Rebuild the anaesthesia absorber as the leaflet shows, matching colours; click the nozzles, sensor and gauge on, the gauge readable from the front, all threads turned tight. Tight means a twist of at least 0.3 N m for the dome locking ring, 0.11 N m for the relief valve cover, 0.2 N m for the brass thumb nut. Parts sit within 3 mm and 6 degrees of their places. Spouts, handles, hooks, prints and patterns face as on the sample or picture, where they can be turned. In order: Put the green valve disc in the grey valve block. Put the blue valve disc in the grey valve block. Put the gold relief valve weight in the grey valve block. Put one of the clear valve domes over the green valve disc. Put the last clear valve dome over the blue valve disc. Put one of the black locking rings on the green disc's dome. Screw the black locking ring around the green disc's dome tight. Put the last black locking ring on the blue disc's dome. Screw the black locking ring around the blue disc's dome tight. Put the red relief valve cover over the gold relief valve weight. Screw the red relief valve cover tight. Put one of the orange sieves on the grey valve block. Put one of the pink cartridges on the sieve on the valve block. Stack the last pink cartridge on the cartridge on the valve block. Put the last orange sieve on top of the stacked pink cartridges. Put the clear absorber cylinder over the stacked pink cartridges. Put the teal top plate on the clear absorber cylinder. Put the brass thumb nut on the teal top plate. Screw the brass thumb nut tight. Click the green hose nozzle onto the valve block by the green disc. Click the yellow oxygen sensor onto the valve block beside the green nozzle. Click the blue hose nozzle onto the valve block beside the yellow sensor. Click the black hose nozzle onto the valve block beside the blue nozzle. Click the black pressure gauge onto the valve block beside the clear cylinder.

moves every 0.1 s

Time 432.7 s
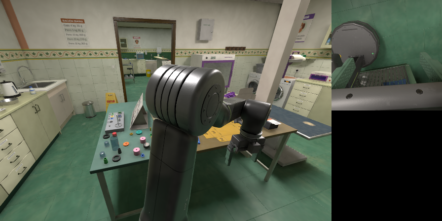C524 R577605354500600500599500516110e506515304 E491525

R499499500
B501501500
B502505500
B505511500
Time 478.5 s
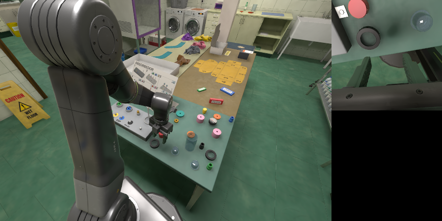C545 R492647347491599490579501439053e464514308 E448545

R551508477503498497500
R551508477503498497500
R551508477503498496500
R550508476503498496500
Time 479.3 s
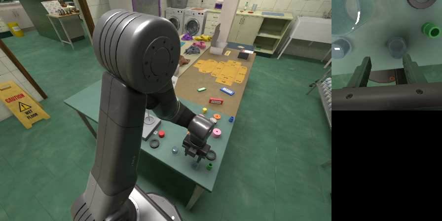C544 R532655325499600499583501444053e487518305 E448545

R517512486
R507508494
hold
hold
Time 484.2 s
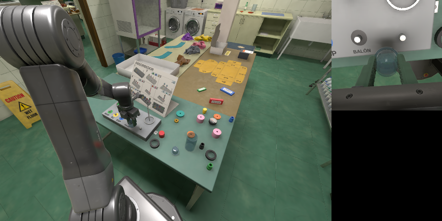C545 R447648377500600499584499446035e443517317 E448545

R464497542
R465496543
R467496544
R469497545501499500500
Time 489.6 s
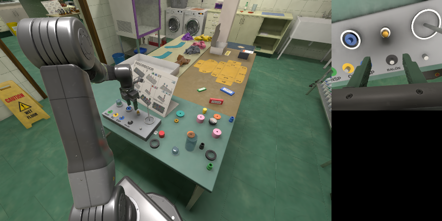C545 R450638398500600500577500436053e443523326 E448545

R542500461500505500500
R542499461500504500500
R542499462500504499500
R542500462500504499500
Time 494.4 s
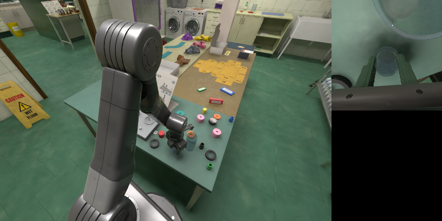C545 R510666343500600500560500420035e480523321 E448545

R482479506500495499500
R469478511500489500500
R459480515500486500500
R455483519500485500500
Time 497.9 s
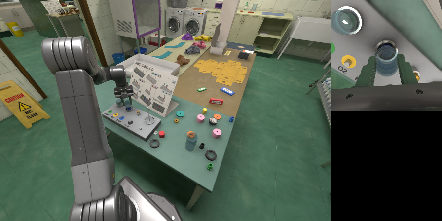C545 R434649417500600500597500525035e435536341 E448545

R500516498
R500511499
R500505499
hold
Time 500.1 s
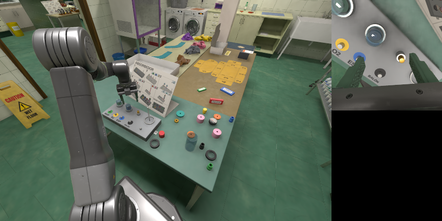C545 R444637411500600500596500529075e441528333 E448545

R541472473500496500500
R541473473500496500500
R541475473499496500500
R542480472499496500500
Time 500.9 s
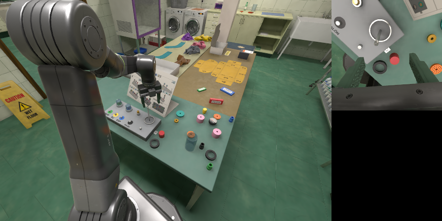C545 R478623389500600500592500539075e457515313 E448545

R545509470500496499500
R545509471500495499500
R545509471500495499500
R545510471499496500500
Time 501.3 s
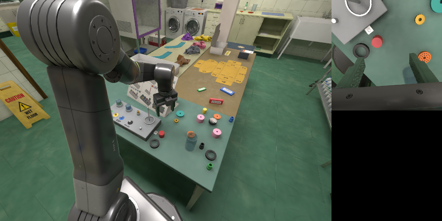C545 R500627375500600501589500546075e464514309 E448545

R544510471499496500500
R544510471500496499500
R544510470500496499500
R544510470500496499500
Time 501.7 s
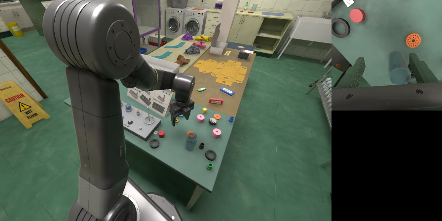C545 R519632363500600500586500551075e473515308 E448545

R545510471500496499500
R544510471500496500500
R544511471500496500500
R542515473500496499500
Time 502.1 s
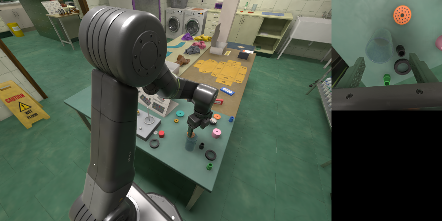C545 R538636350499600500582501557075e483517307 E448545

R540521475500496499500
R533532478499496499500
R527540482499496499500
R521542486500496499500
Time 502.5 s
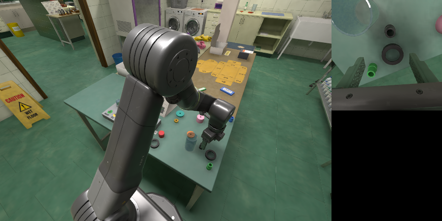C544 R552647342499600500579501561075e497524310 E448545

R518540488500497500500
R512531491500498500500
R506521494500498499500
R501510498
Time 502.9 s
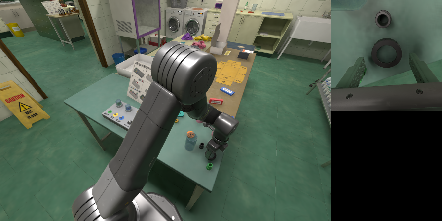C545 R559662337499600500577501564075e506532314 E448545

hold
R499499500
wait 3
R498500500
R497500501
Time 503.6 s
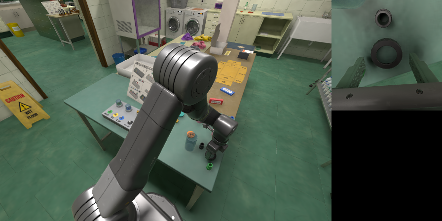C545 R560664337500600500576500565075e507533314 E448545

hold
hold
hold
R499505500
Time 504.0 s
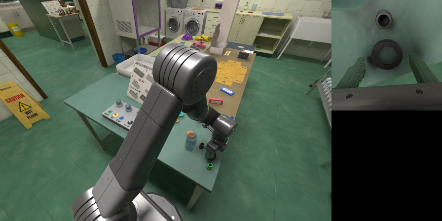C545 R559665337500600500576500565075e507533314 E448545

R499512500
R499516500
R499515500
R499508500
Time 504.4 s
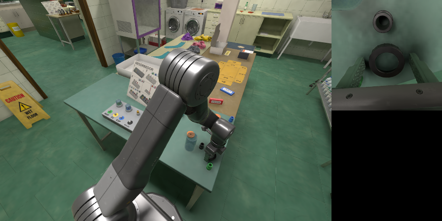C545 R559671337500600500576500565075e509536317 E448545

R499502500
hold
R499500500500500500460
R499499500500500500460
R499499500500500500460
hold
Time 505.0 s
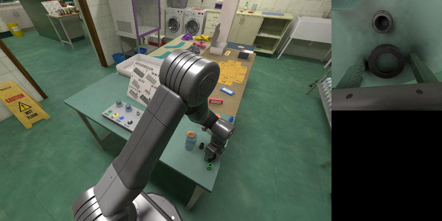C545 R559671337500600500576500565067e510536317 E448545

hold
R499499500500500500460
R498499499500500500490
R498500499500500500490
R499500500500500500490
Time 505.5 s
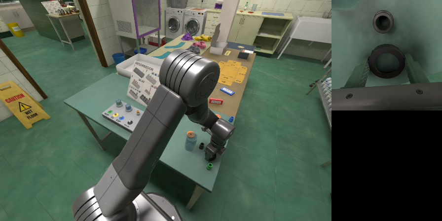C545 R559671337500600500576500565057e510536317 E448545

hold
hold
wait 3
R498491500
R497481502500499500500
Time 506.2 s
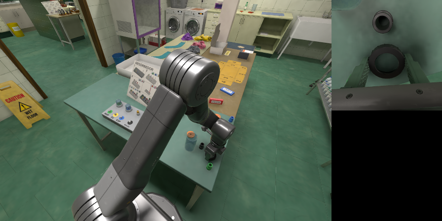C545 R559670337500600500576500565057e509536316 E448545

R494468507500494499500
R491459512500489500500
R487455517500485500500
R485454520500482500500
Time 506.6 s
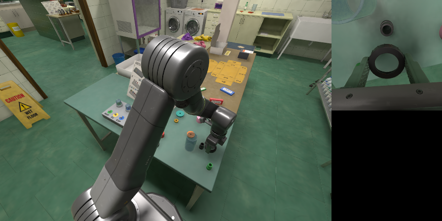C545 R557657341500600500568500573057e500528313 E448545

R482457523500481500500
R480462525500481500500
R475475531500481500500
R470488536500481500500
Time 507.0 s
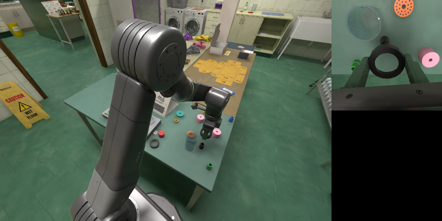C544 R548639354500600500542500591057e489522311 E448545

R465497539500481501500
R463499539501481501500
R462500538501481500500
R462501537500481500500
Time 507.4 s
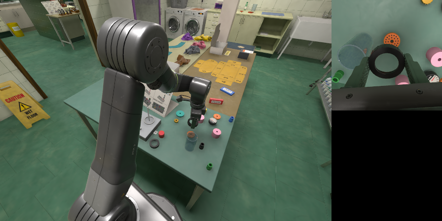C545 R533638370500600500515500599057e482522318 E448545

R461501536500481500500
R460501535501481500500
R459501534501481500500
R458502533500482501500
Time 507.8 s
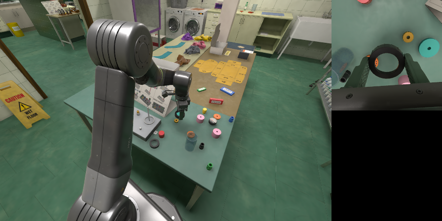C545 R516639386500600500486500599057e474524324 E448545

R457502531500482501500
R456501530501481500500
R455501528501481500500
R455501528500481500500
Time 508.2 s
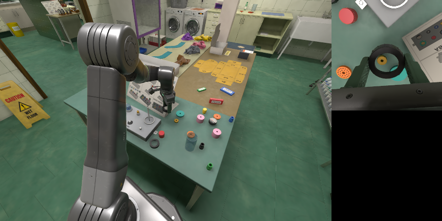C545 R500640397500600500462500593057e466527331 E448545

R454501526500481501500
R453501525500481501500
R453501523501481500500
R452501522501481500500
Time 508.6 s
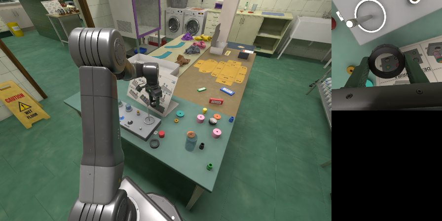C545 R480640409500600499438500578057e456530336 E448545

R451501521500481500500
R451501520500482501500
R451502517500482501500
R450501516501481500500
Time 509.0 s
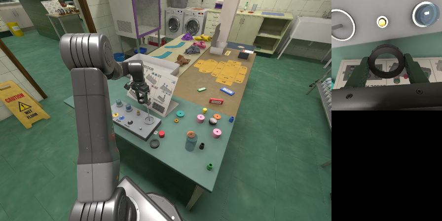C545 R457641419500600499417500555057e446534341 E448545

R449501515501481500500
R449501514500481501500
R449501512500481501500
R450501510500481500500
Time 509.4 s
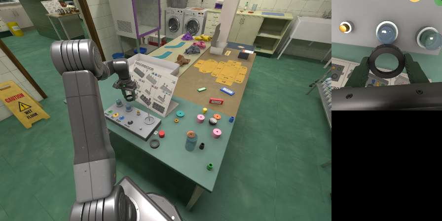C545 R438642425500600499406500533057e436539344 E448545

R453502508501482500500
R458504506500484501500
R469507504500488501500
R480508502501493500500
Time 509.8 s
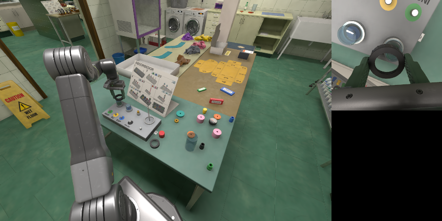C545 R417645429500600499400500506057e427544347 E448545

R490505500501496500500
hold
hold
hold
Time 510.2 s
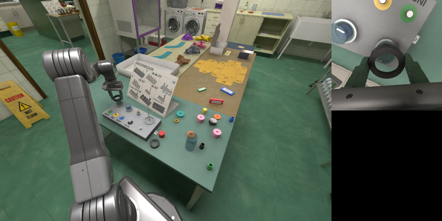C545 R415646429500600500400500503057e425545347 E448545

hold
hold
R502499498
hold
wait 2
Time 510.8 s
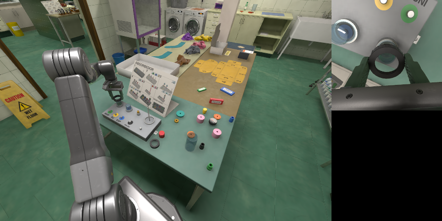C545 R415646429500600500400500503057e426545347 E448545

R500507498
R500515498
R500516498
R500512498
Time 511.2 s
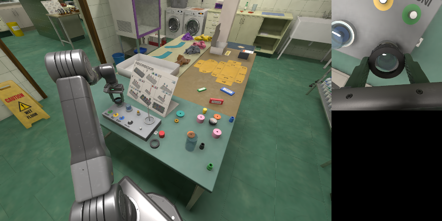C545 R415651429500600500400500503057e425547348 E448545

R500506498
hold
hold
R500504500
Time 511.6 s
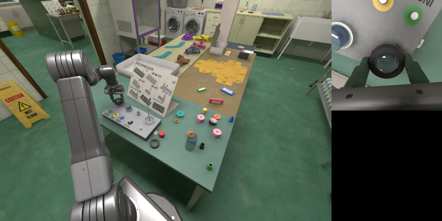C545 R415653429500600500400500503057e425548349 E448545

R500510500
R500511499
R500508499
R500504499
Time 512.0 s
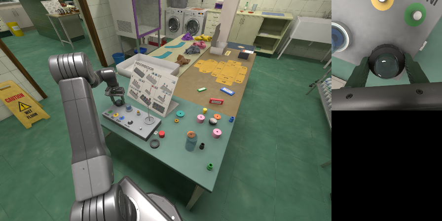C545 R415658429500600500400500503057e424550350 E448545

hold
R500499499
hold
hold
R500500499
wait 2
R500500499500522500500
R500500499500544500500
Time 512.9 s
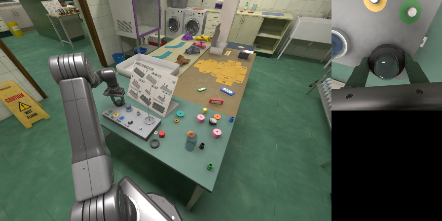C545 R415658429500600500403500524057e424550351 E448545

R500500499500554500500
R500500499500556500500
R500500499500556500500
R500500498500556500500
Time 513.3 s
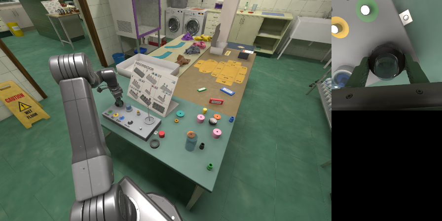C545 R415658429500600500451500587057e424550351 E448545

R500500498500556500500
R500500499500557500500
R500500499500557500500
R500500499500556500500
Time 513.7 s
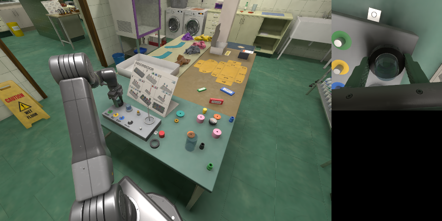C545 R415658429500600500532500595057e424550351 E448545

R500500499500556500500
R500500499501556500500
R500500499500556500500
R500500499500556500500
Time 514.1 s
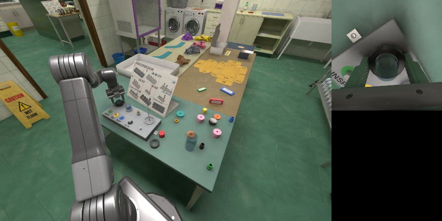C545 R415658429500600500586500550057e424550351 E448545

R500500499500557500500
R500500499500557500500
R500500499500556500500
R500500499500556500500
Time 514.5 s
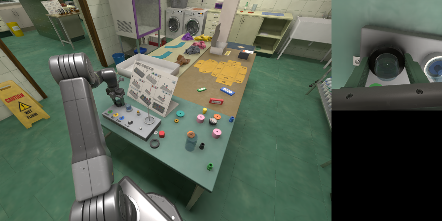C545 R415658429500600500592500460057e424550351 E448545

R500500499500556500500
R500500499500556500500
R500500499500556500500
R500500498500557500500
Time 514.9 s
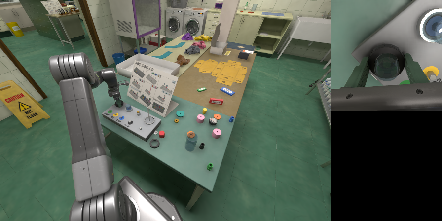C545 R415658429500600500542500409057e424550351 E448545

R500500499500557500500
R500500499500556500500
R501500499500556500500
R500500498500556500500
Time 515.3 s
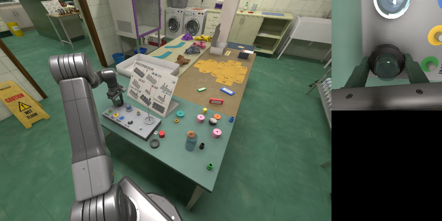C545 R415658429500600500452500412057e424550351 E448545

R500500498500555500500
R500500498500550500500
R500500498500531500500
hold
